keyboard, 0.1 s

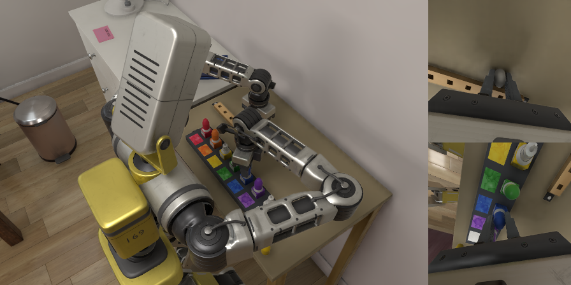R 44 885 639, 0 100 0, 40 0 92, 23. L 95 945 867, 0 100 0, 66 0 -75, 23. Base. Camera 962, -5 76 65, 100 6 0

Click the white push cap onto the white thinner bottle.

R> e12 x23 L> x23
